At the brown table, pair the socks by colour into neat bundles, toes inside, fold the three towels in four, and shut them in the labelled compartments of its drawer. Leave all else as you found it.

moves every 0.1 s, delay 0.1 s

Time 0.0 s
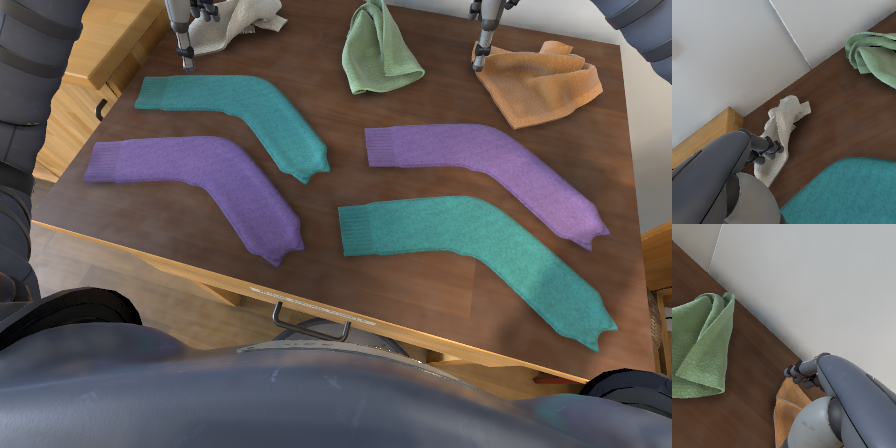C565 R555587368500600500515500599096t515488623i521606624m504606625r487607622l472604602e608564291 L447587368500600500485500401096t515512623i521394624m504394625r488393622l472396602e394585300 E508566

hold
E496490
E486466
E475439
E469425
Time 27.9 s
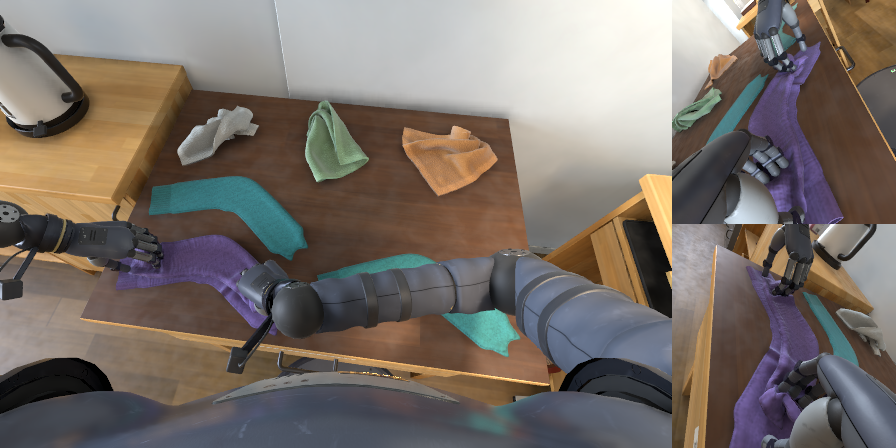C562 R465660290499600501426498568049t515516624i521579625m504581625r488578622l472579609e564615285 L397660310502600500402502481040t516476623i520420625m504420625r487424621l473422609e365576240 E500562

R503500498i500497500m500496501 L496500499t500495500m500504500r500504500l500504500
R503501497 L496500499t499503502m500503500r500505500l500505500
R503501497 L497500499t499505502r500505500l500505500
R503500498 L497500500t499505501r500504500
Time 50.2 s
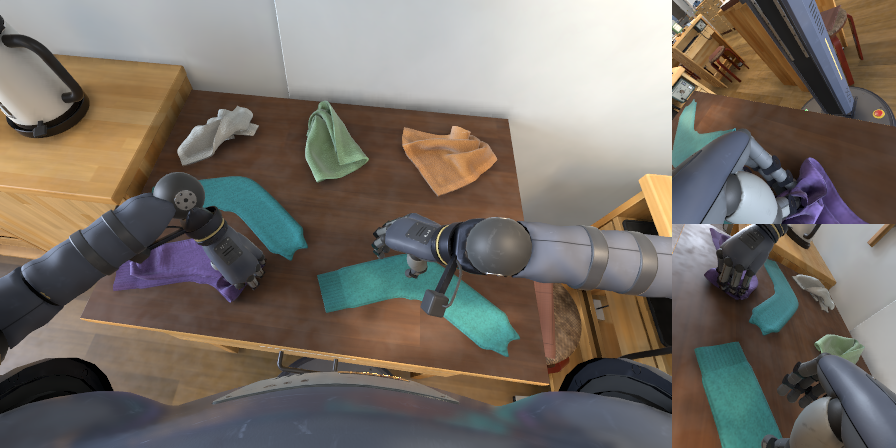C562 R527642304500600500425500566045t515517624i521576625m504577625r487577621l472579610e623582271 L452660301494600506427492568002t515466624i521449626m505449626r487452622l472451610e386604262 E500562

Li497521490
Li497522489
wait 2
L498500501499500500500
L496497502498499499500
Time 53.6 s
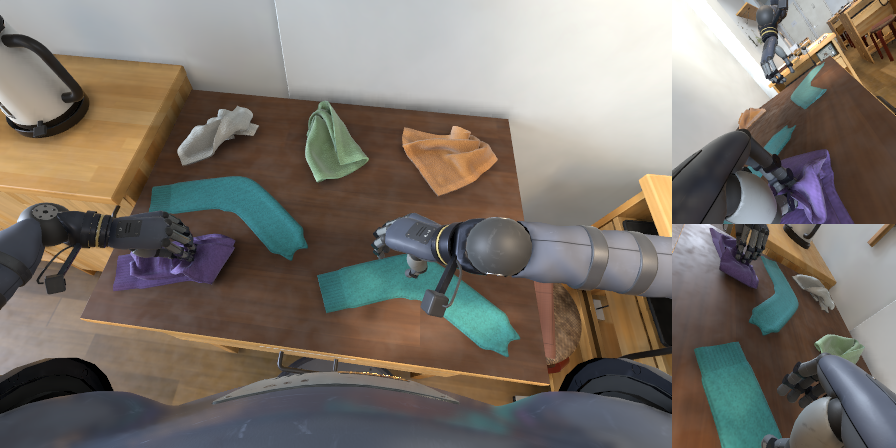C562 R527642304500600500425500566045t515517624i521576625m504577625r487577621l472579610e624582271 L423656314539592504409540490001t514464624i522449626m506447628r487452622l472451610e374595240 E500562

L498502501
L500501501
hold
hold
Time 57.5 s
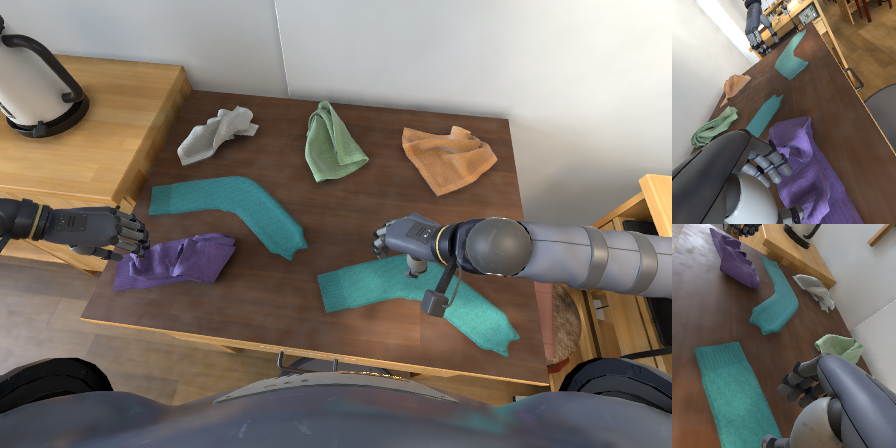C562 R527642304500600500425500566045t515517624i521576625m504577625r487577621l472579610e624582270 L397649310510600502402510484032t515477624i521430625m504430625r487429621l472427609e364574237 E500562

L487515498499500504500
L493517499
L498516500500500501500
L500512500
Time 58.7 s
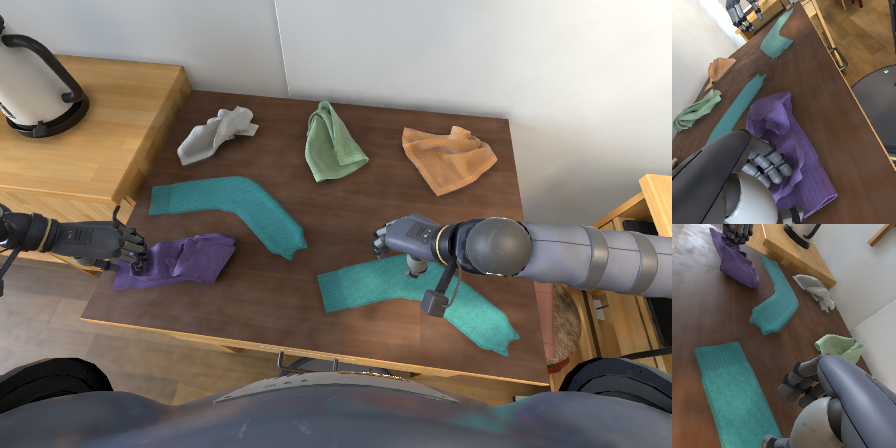C562 R527642304500600500425500566045t515517624i521576625m504577625r487577621l472579610e624582271 L392660309503600500401503484032t515477624i521430625m504430625r487429621l472427609e366580238 E500562

L501502500
L500502500
hold
L500502500
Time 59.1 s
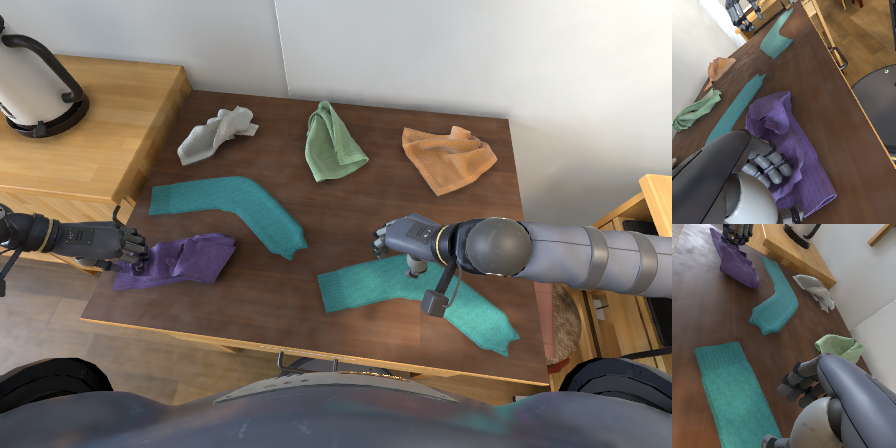C562 R527642304500600500425500566045t515517624i521576625m504577625r487577621l472579610e623582271 L392661310503600500401503484031t515477624i521430625m504430625r487429621l472427609e367581238 E500562

Lm500499501
hold
Lm500498501
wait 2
Lt500494500i500504501m500504501r500505500l500505500
L501502500i500504500
L503502500t500495500i500505500m500505500r500505500l501505500
L503502500t500495500i500507500m500505500r500505500l501506500
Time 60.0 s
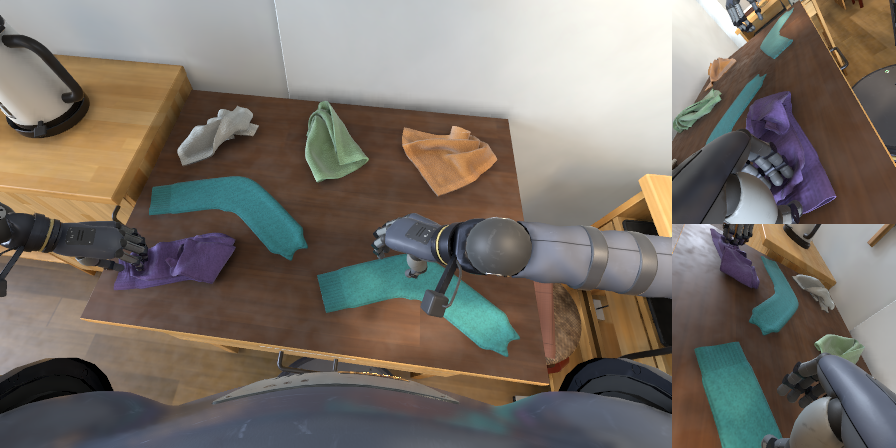C562 R527642304500600500425500566045t515517624i521576625m504577625r487577621l472579610e623582271 L392661310504600500401504484023t515472625i521433626m504434625r487433621l472432609e367581238 E500562

L503502500t500496500i500505500m500505500r500505500
L503502500t500496500i500506500m500504501r500505500l500505500
L503502500t500495500i500506500m500504501r500505500l500505500
L503502500t500495500i500506500m500504500r500505500l500505500
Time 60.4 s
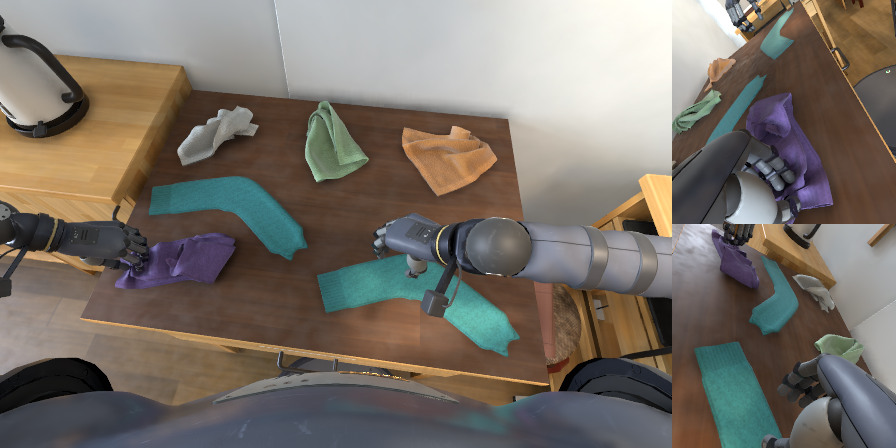C562 R527642304500600500425500566045t515517624i521576625m504577625r487577621l472579610e623582271 L394661310503600500401503484012t515467625i521440626m504440625r487440621l473438609e367582238 E500562

L503502500t500495500i500507500m500505500r500505500l500505500
L503502500t500494499i500507499m500505500r500505500l500505500
L503503500t500493499i500508498m500504500r500505500l500505500
L503503500t500492499i500507498m500504500r500505500l500506500
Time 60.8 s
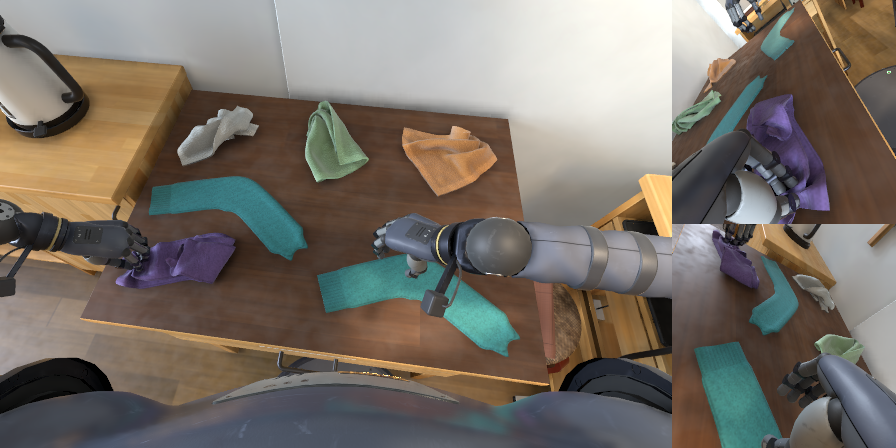C562 R527642304500600500425500566045t515517624i521576625m504577625r487577621l472579610e623582271 L395660310503600500401503484003t515465625i522447626m504446625r487446622l472445609e367582238 E500562

L503503500t500497499m500504500r500505500l500506500
L502504500i499501500m500504501r500505500
Lm500505500
L500503500t501487496i499504498m500501499
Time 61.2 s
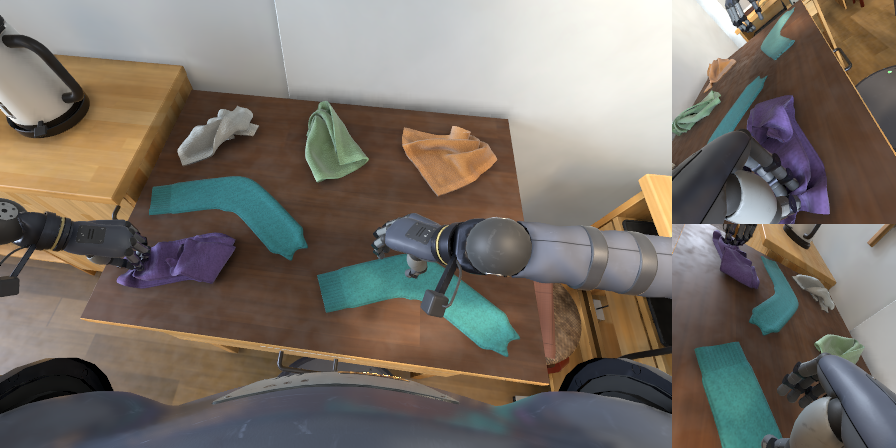C562 R527642304500600500425500566045t515517624i521576625m504577625r487577621l472579610e623582271 L396660311503600501401503484002t515467626i521449626m504451625r487453622l472451610e367582239 E500562

Lt502474491i499511495m500503497
Lt504463484i498517492m501506496
Lt505461482i498519491m501508496
hold
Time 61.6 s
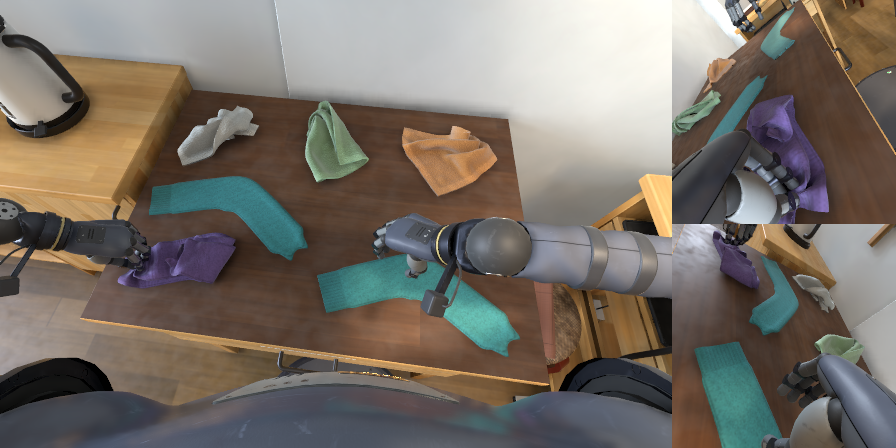C562 R527642304500600500425500566045t515517624i521576625m504577625r487577621l472579610e624582271 L396661311503600500401503484000t515463625i522448626m504450625r487453622l472451609e367582239 E500562

hold
Li498521491
hold
Lt505463481i498522490
L502500500500500501500m500509496
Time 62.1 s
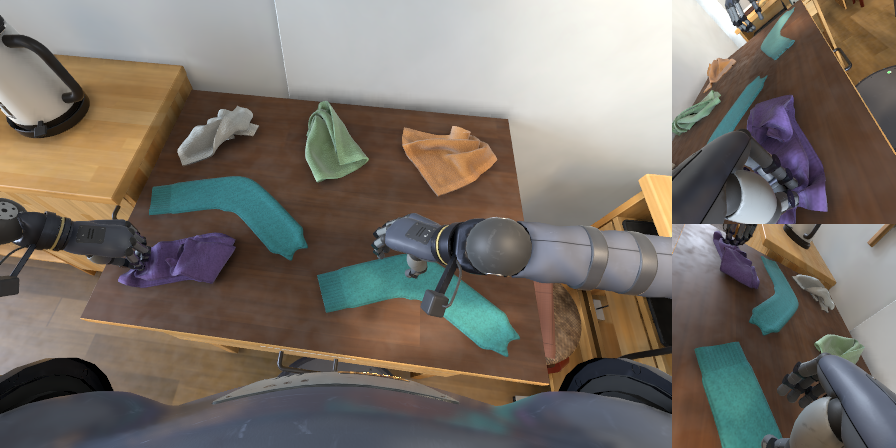C562 R527642304500600500425500566045t515517624i521576625m504577625r487577621l472579610e623582271 L396661311503600500401503484000t515462625i521448626m505450624r487453622l472451609e367582239 E500562

L504497500
L506492500500500502500
L507488501499500503500t504464482
L509487501499501503500
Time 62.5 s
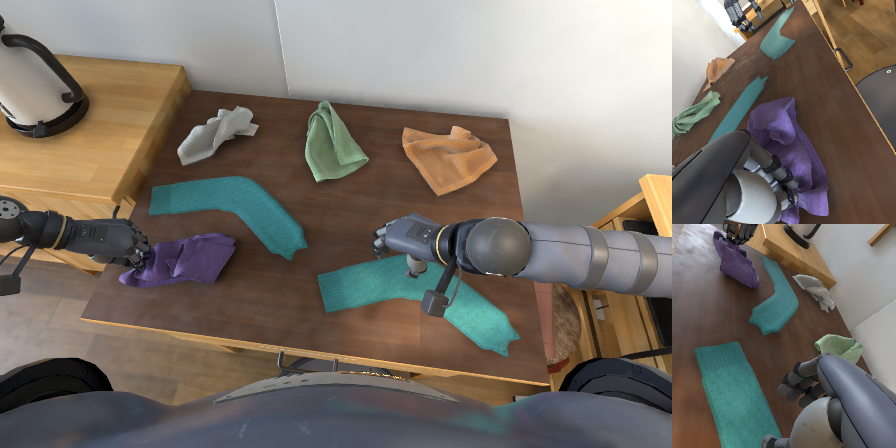C562 R527642304500600500425500566045t515517624i521576625m504577625r487577621l472579610e624582270 L398659310501600500401501484000t515460625i522448626m503453624r487453622l472451609e367580238 E500562

L509488501500501504500
L510489501500500504500
L510489501499500504500
L510489502499501504500
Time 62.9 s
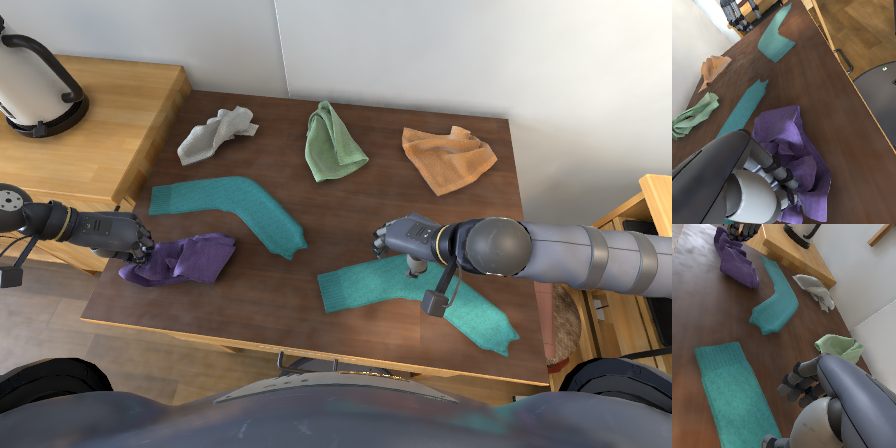C562 R527642304500600500425500566045t515517624i521576625m504577625r487577621l472579610e624582270 L402654311495600499401495485000t515460625i522447626m503453624r487453622l472451609e365576239 E500562

L511489502499501504500
L512490502499500504500
L512491502500500504500
L513491502500501504500
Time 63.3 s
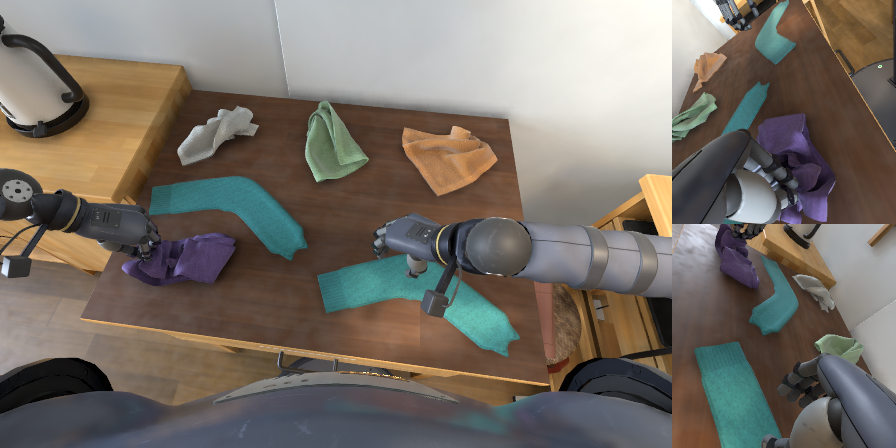C562 R527642304500600500425500566045t515517624i521576625m504577625r487577621l472579610e624582270 L406649311489599498402489486000t515460625i522447626m503453624r487453622l472451609e365575241 E500562

L513493501499501505500
L514495502499500506500
L515498502499501506500
L515501502499501506500t504465482
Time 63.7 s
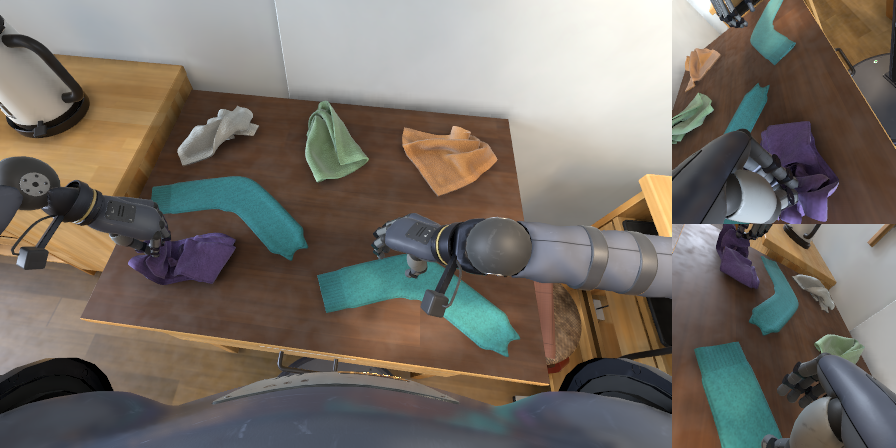C562 R527642304500600500425500566045t515517624i521576625m504577625r487577621l472579610e624582271 L412646312481598497403481486000t516460625i522447626m503453624r487453622l472451609e365577244 E500562

L515503502499501506500
L515504502499502506500i497523489
L515506502500502506500
L514507502500501506500
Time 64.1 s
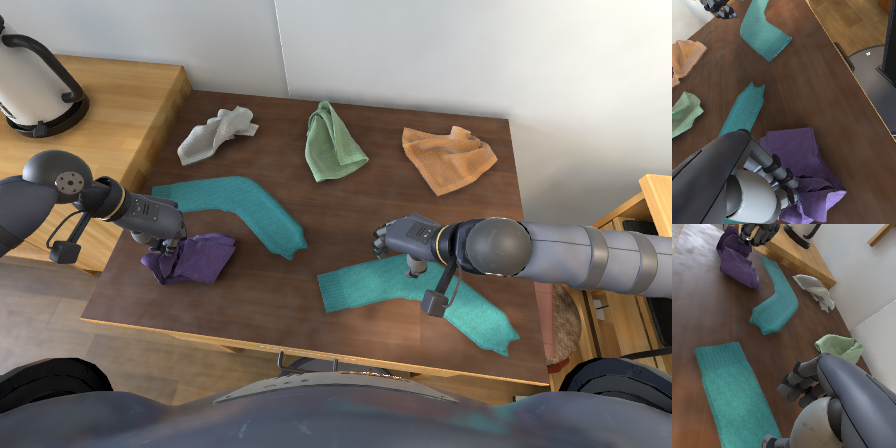C562 R527642304500600500425500566045t515517624i521576625m504577625r487577621l472579610e624582271 L418647313472596496405471489000t516459625i522447627m503453624r487453622l472451609e369584248 E500562

L514507501499501506500
L513508501499501506500
L512509501499501506500
L512510502500501505500
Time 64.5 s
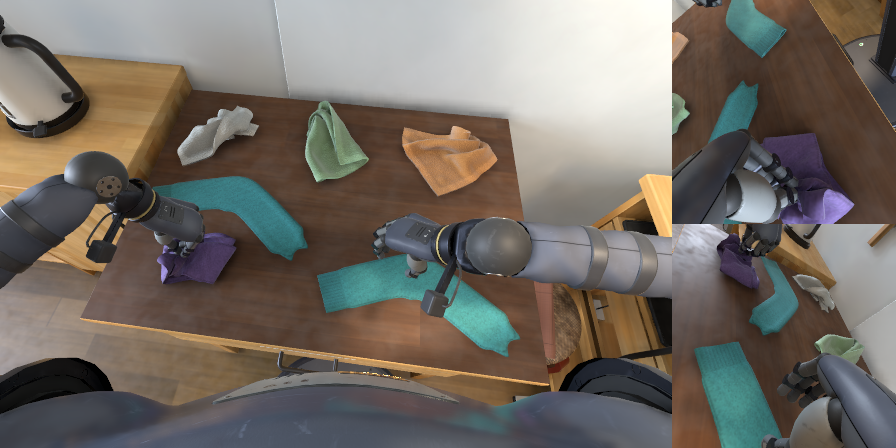C562 R527642304500600500425500566045t515517624i521576625m504577625r487577621l472579610e624582271 L424650314463593496408462491000t516459624i522447627m503453624r487453622l472451609e374591253 E500562

L511511502500501505500
L509510501500501504500
L507509500500501503500
L505507500500500502500
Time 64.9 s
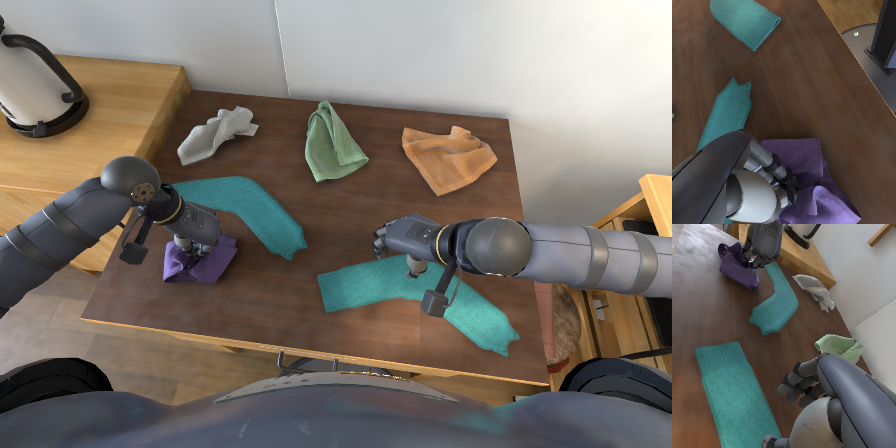C562 R527642304500600500425500566045t515517624i521576625m504577625r487577621l472579610e624582270 L429655315455589496411455493000t516458624i522447627m503453624r487453622l472451609e379597258 E500562

L503505500500500502500
hold
L500501500
hold
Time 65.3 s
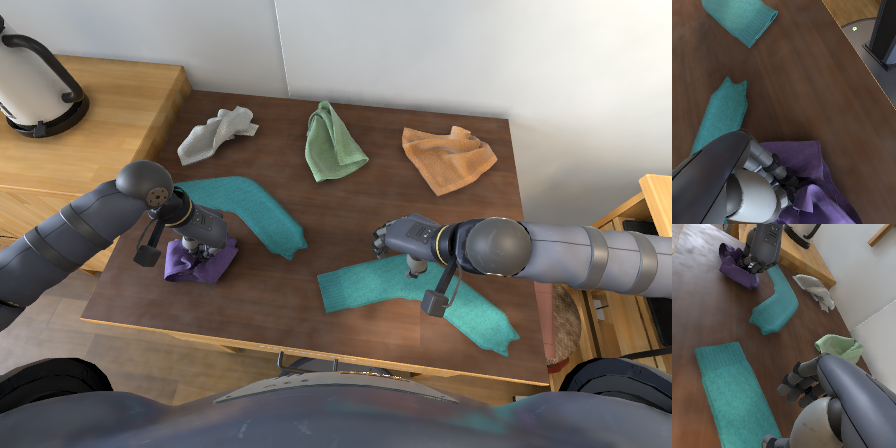C562 R527642304500600500425500566045t515517624i521576625m504577625r487577621l472579610e624582271 L430656315453588496412453493000t516458624i522447627m503453624r487453622l472451609e380598258 E500562

hold
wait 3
L501498500
L501496500
L503494500
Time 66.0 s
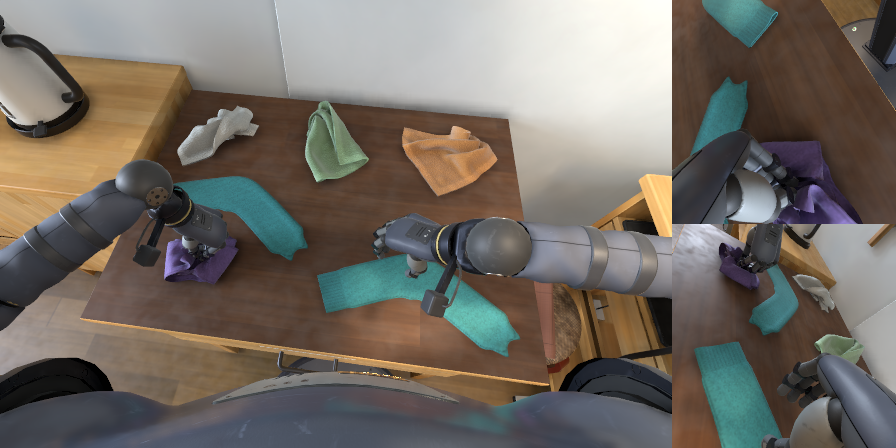C562 R527642304500600500425500566045t515517624i521576625m504577625r487577621l472579610e624582271 L430656315453588496412453493000t516458624i522447627m503453624r487453622l472451609e380598258 E500562

L506493500
L509496500
L510499500500501500500
L510501500500502500500
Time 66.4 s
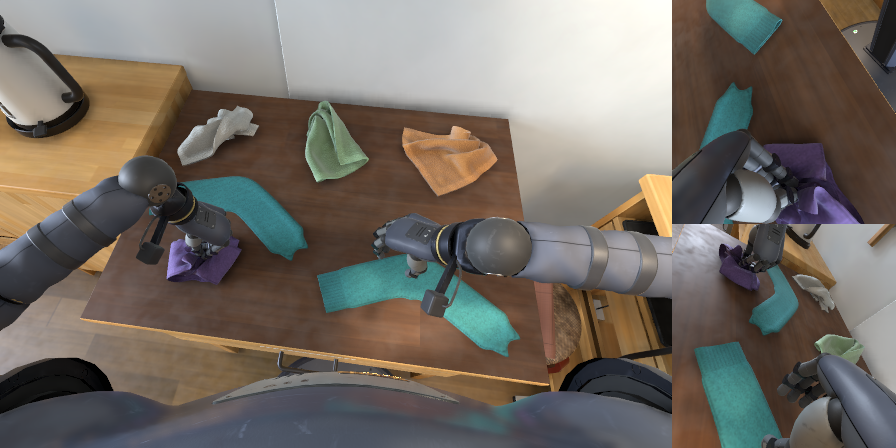C562 R527642304500600500425500566045t515517624i521576625m504577625r487577621l472579610e624582271 L433654314453588496412453493000t516458624i522447627m503453624r487453622l472451609e381599260 E500562

L510503500
L507506500500501500500
L504507500500501500500
L503506500500501500500
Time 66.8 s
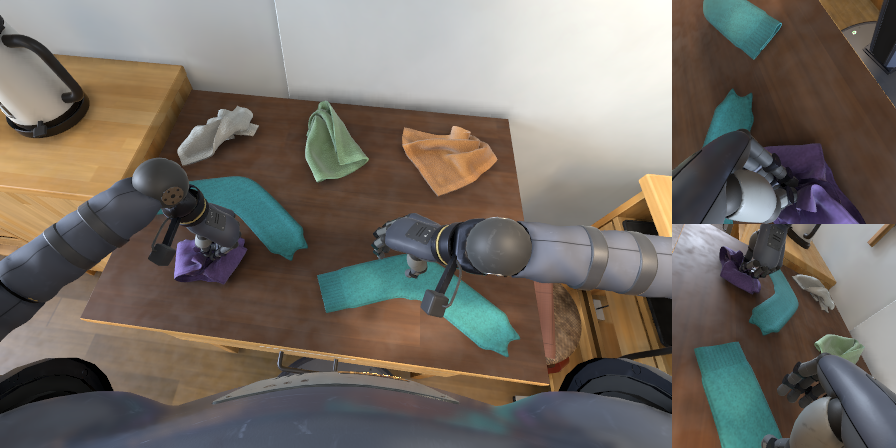C562 R527642304500600500425500566045t515517624i521576625m504577625r487577621l472579610e624582270 L436656315453588498412453495000t516458624i522447627m503453624r487453622l472451609e383601261 E500562

L502504500
hold
L500501500
hold
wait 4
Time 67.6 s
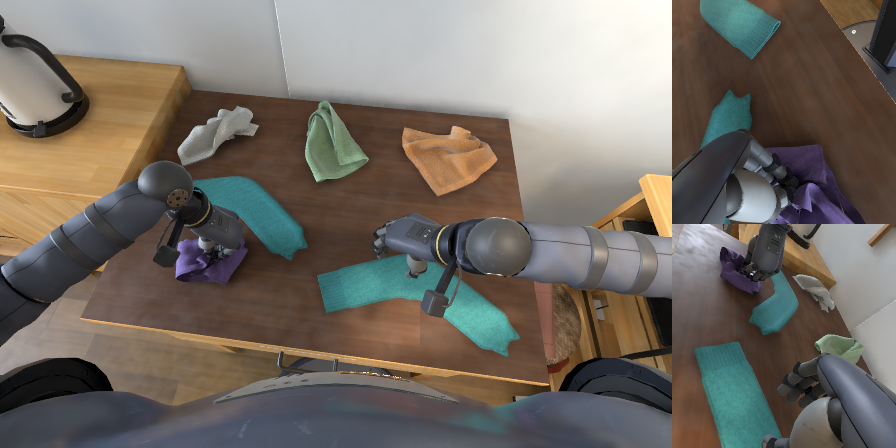C562 R527642304500600500425500566045t515517624i521576625m504577625r487577621l472579610e624582271 L437657315453588498412453495000t516458624i522447627m503453624r487453622l472451609e384602261 E500562

Lt504467483i497523490r500499500l500499500
Lt502479490i498514494m501499499r500494501l499495500
L500500500t500500498i499498499m500489501r500487501l499487501
Lt499513500i499488499m500481502r500484501l500482500
Lt500516500m500483501r501490499l501486500
L500500500t500516501i500487499m501488501r500492499l501492499
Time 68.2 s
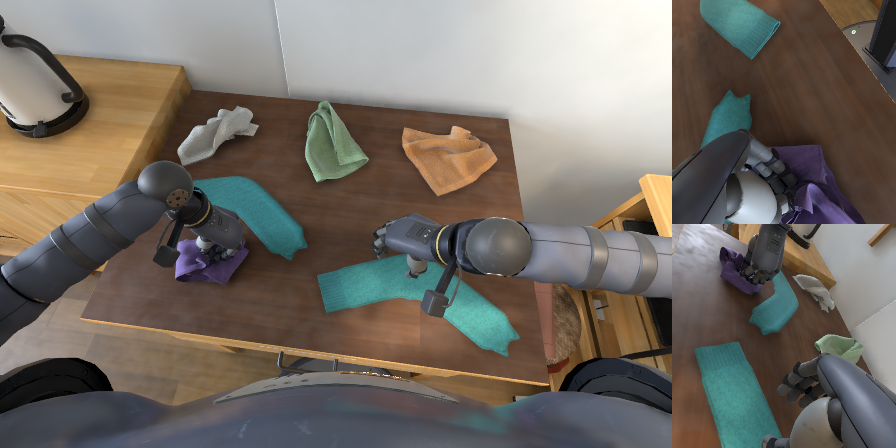C562 R527642304500600500425500566045t515517624i521576625m504577625r487577621l472579610e624582271 L437657315453588498412453496009t515465624i521441625m504440625r487439623l472436610e384602261 E500562

Lt500510500i500490499m501492500
Lt500503500i500492499
Lt500498500i500495500m500496501r500499500
L501500500t500491499i500499501m500500501r500502500l500502500
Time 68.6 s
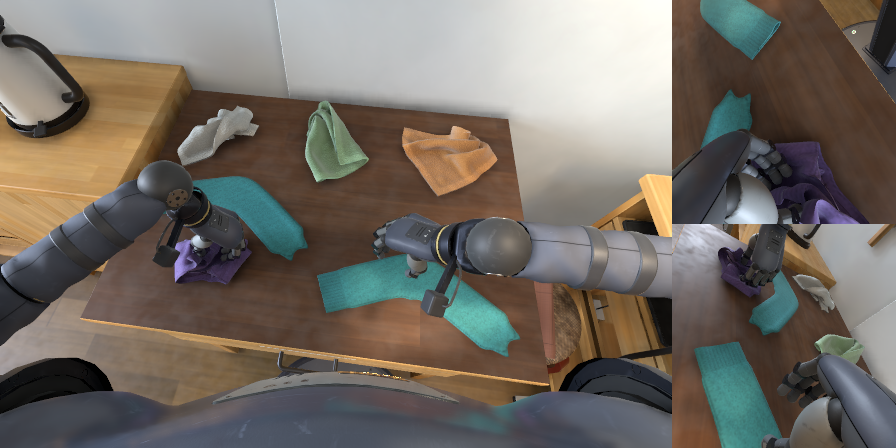C562 R527642304500600500425500566045t515517624i521576625m504577625r487577621l472579610e624582271 L437657315453588498412453495030t515476624i521431624m505432624r487433622l472431609e384602261 E500562

L501499500t501481496i500507500m500504500
L501499500t503472491i500513498m500507498
L501499500t503477491i500512497m500507498r500501500l500502500
Lt501491497i500506499r500503500l500503500
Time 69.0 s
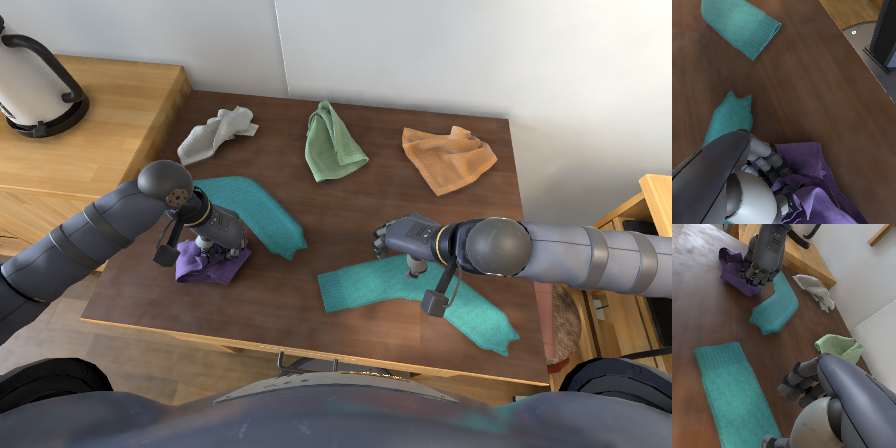C562 R527642304500600500425500566045t515517624i521576625m504577625r487577621l472579610e624582270 L437656315453588498412453495001t517454619i521439623m505437624r487435622l472433609e384602261 E500562

Lt500501502i500502500m500501501r500504500l500504500
Lt500505503i500501500
Lt499506503r500503500l500503500
Lt499506503i500499501r500503500l500503500
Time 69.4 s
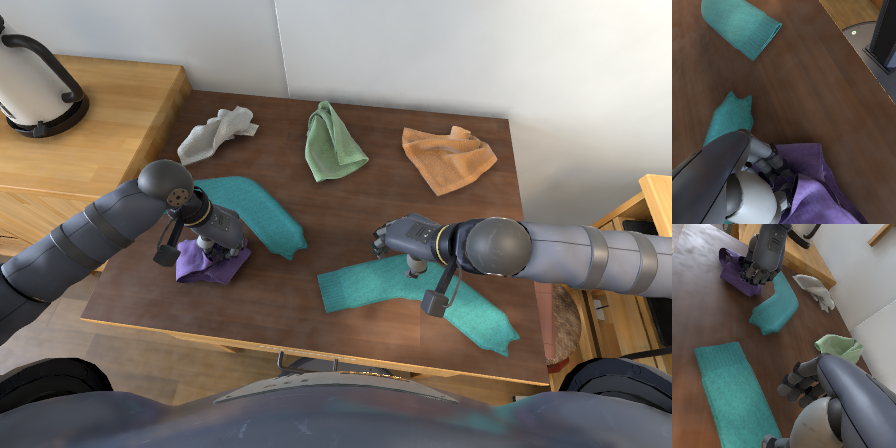C562 R527642304500600500425500566045t515517624i521576625m504577625r487577621l472579610e624582271 L437656315453588498412453495001t516455621i521440624m505439624r487439622l472437609e384602262 E500562

Lt499506502i500498501
Lm499500501
L500497500500500499500t500503501r500501500l500501500
L501493500500500498500t500503501
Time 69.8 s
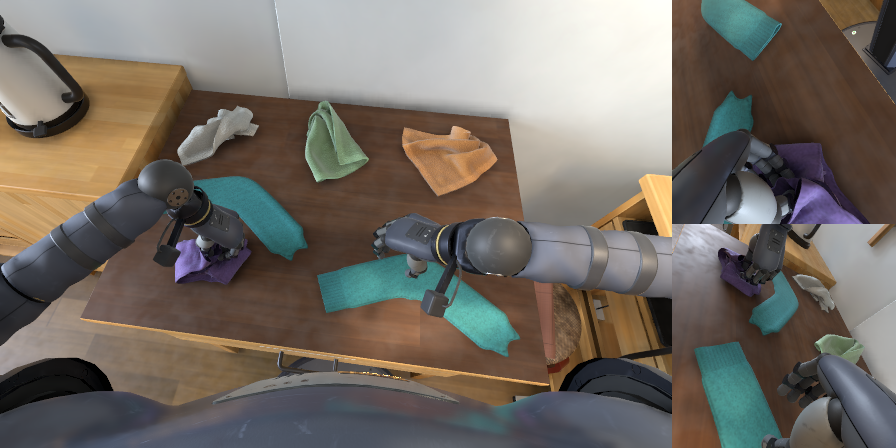C562 R527642304500600500425500566045t515517624i521576625m504577625r487577621l472579610e624582270 L438656315453588498412453496008t515462623i521438624m504439625r487442622l472440609e384602262 E500562

L501487500500500496500i500499501
L501482500500500493500
L500480499500500490500t500502500r500501500l500501500
L499480499501500487500t500509500i500497500m500495500r500491500l500492500
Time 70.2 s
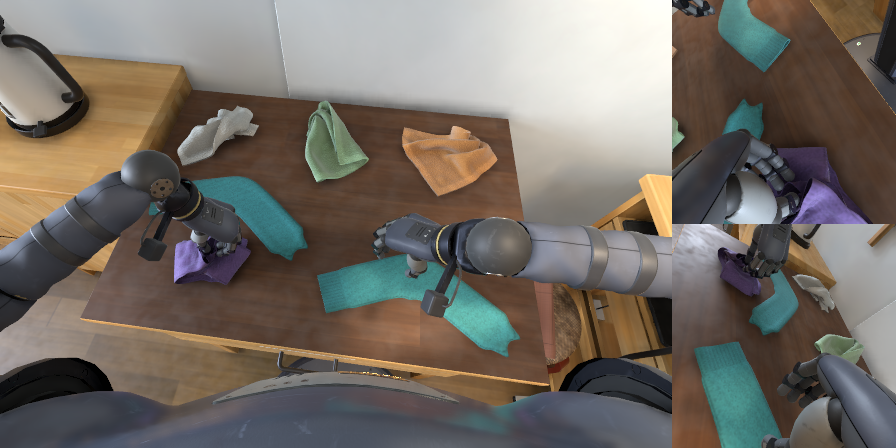C562 R527642304500600500425500566045t515517624i521576625m504577625r487577621l472579610e623582270 L438649314463593498407463496011t515464624i521437625m504439625r487443622l472441609e381599260 E500562

L498483500501499486500r500491500l500492500
L498491500i500497500r500492500l500492500
L500498500500500498500
hold
